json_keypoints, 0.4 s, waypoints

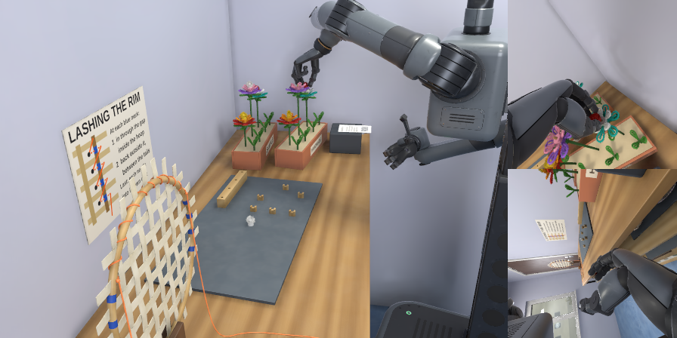R 217 -57 941, -34 83 44, 64 55 -53, 50, tips 17 13 124, 27 79 125, 6 80 125, -16 80 121. L 594 -190 1092, 3 -2 -100, -100 -8 -3, 13, tips 17 -33 123, 25 -63 124, 6 -62 124, -14 -43 56. Base. Camera -25 1328 1491, 45 -79 -41, -88 -47 -5
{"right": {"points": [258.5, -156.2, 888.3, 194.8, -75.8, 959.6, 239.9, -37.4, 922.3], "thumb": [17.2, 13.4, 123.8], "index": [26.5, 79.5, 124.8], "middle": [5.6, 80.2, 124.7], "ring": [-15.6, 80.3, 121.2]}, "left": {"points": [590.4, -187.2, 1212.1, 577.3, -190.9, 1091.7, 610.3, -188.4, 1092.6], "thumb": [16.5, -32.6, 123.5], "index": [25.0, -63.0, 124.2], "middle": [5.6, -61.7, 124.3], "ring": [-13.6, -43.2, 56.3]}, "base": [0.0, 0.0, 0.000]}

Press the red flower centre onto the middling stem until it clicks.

{"right": {"points": [258.6, -156.4, 888.3, 194.8, -76.0, 959.7, 240.1, -37.5, 922.3], "thumb": [17.2, 12.8, 123.8], "index": [26.6, 79.0, 124.8], "middle": [5.6, 80.7, 124.7], "ring": [-15.9, 79.8, 121.1]}, "left": {"points": [594.4, -190.3, 1212.2, 584.6, -193.3, 1092.2, 605.1, -191.7, 1092.3], "thumb": [18.4, -47.1, 119.2], "index": [24.0, -54.7, 121.6], "middle": [5.6, -54.5, 121.2], "ring": [-13.5, -43.3, 56.4]}}
